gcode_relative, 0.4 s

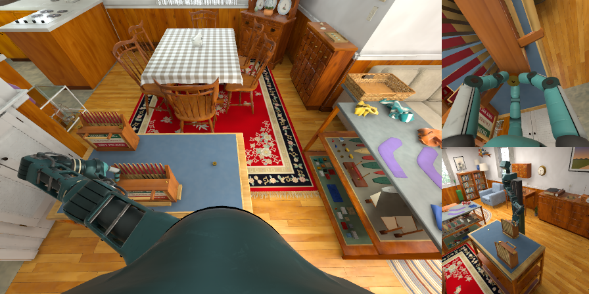R 369 480 1065, 6 0 -100, -57 82 -3, 19, tips 0 -22 151, 13 8 151, -13 8 152. Base. Camera 104 4 1692, 59 1 -81, 1 -100 0

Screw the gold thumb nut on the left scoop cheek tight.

G91 G1 X0.1 Y-0.1 Z-0.3 A0.0 B-0.1 C2.4 S3.6
M100 (index) 1.4 1.3 1.2
M100 (middle) -1.4 0.4 0.5
